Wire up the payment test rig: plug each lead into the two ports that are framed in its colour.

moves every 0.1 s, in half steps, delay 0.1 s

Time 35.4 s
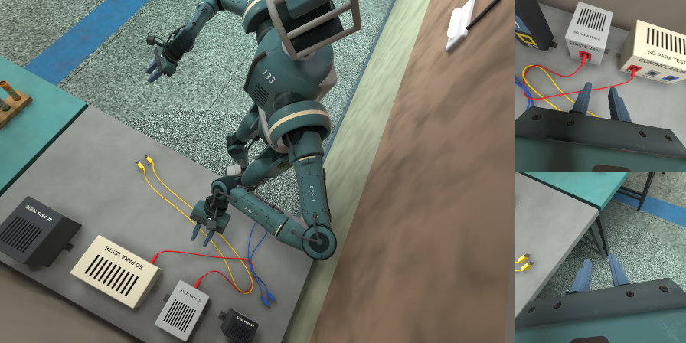C566 R433737442435573480470500595031e496703523 L496736284472575440409500542032e572677278

B511469549
B511467552
B511467553
B511469550
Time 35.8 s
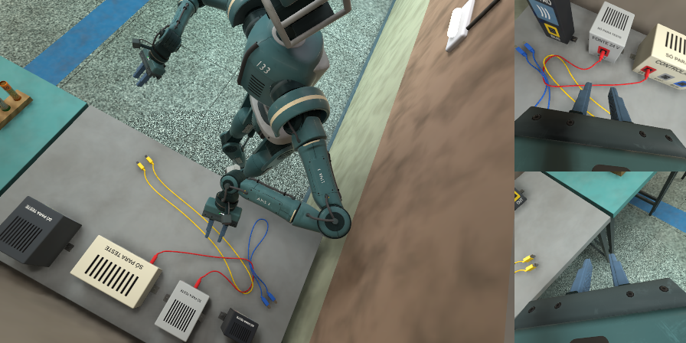C566 R423737434439573470457500590031e474703523 L507736288481575437404500529032e584677292

B510473544
B508477537
B505483527
B503490516
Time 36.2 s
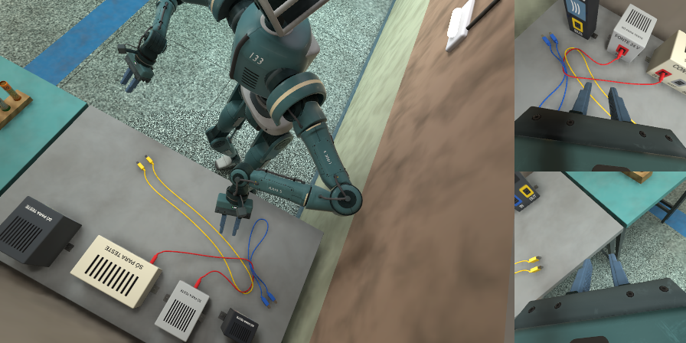C566 R413738425444573462444500583031e450703521 L519736293490575435401500515032e595677309

hold
hold
hold
hold
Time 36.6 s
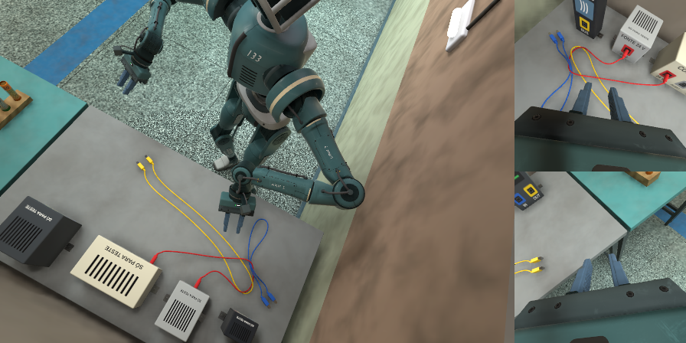C566 R413737424444573461442500582031e449703520 L520736293491575435401500513032e596677310

hold
hold
hold
R502504488502508497500 L489500508500506500500
R507510472506520490500 L473500519500516500500
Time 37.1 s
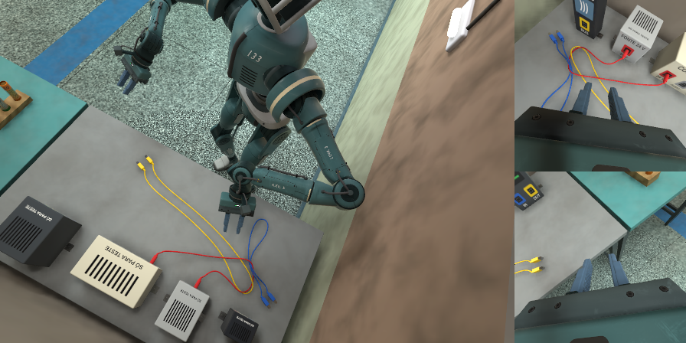C566 R413737424444573461443500582031e448704518 L520736293491575435401500513032e595678310

R513518443509534480500 L451502534497528501500
R521524422512548475500 L432502549497538501500
R528530405511560467500 L418504562497546501500
R530530397509564464500 L410504567496552503500
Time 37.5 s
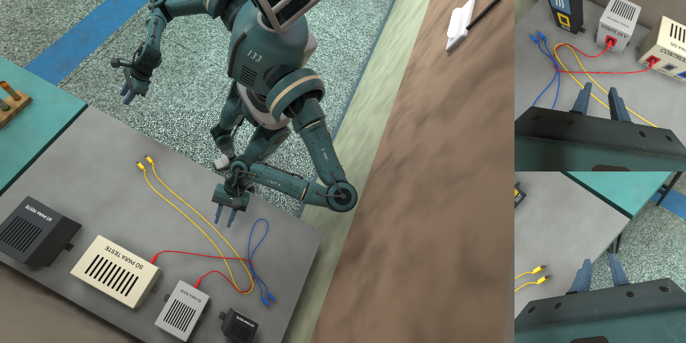C566 R415741413447582478464501593031e444712498 L510736301479574437405500532032e592684309

R535530391505566462500 L407502572496554503500
R537528388501566462500 L408502575496554503500
R538528386495566460500 L409502573496554503500
R538530384489566462500 L410502571498554503500
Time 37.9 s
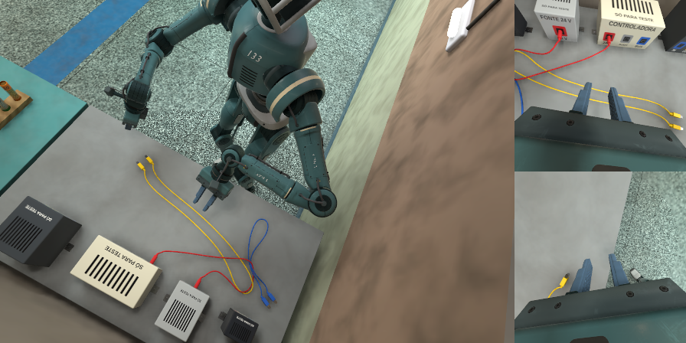C566 R423748387472596505519501598031e449715453 L488737318452572450428500569032e580700310

R535532384486564464500 L416500568498550503500
R534534391484558471500 L427502560498542503500
R529536411485546478500 L448502544500530504500
R524538433487532486500 L468500528501520503500
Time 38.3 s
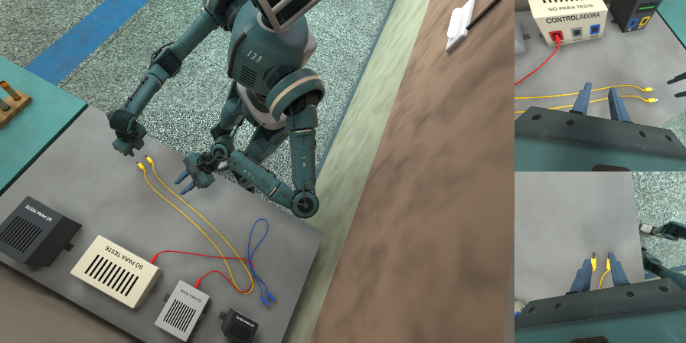C566 R431755363499600502560499580031e460708431 L471737332436570468455500589032e571706311

R513532461491518495500 L486500513500510500500
R504520484496506500500
R500512496
R499508497
